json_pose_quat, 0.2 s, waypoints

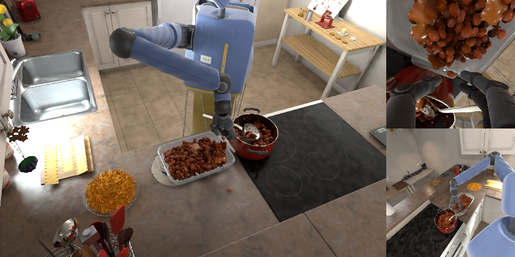R 548 126 99, -26 11 -96, -51 -86 5, 40, tips 0 -32 177, 15 31 178, -15 30 178. Base. Camera 1519 129 1093, -69 -12 -71, -21 98 4
{"arm": {"position": [0.548, 0.126, 0.099], "rotation": [0.016, -0.954, 0.264, 0.143], "gripper": 0.040, "thumb": [0.000, -0.032, 0.177], "index": [0.015, 0.031, 0.178], "middle": [-0.015, 0.030, 0.178]}, "base": [0.000, 0.000, 0.000]}

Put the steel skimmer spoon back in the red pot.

{"arm": {"position": [0.547, 0.126, 0.085], "rotation": [0.017, -0.954, 0.265, 0.142], "index": [0.015, 0.030, 0.178]}}
